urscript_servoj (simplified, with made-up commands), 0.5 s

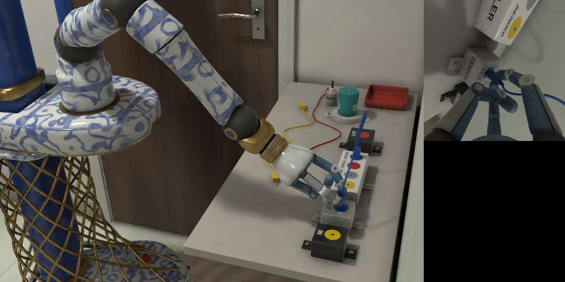R joints 40 58 26 94 -7 -20 -22, 728 -199 61, 82 -9 -57, 56 -7 82, 20, tips 0 27 100, 13 5 145, -12 6 144. Torso joints 535. Base. Camera 796 -1103 712, -30 82 -49, 95 31 -6
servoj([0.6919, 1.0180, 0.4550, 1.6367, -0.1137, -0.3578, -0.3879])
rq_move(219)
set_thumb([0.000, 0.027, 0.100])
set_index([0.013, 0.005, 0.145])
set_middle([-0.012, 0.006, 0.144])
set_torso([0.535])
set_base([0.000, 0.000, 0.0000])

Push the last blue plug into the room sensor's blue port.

servoj([0.6971, 1.0435, 0.4681, 1.6227, -0.0835, -0.3540, -0.4353])
rq_move(243)
set_index([-0.003, 0.002, 0.137])
set_middle([0.002, 0.001, 0.137])
set_torso([0.534])
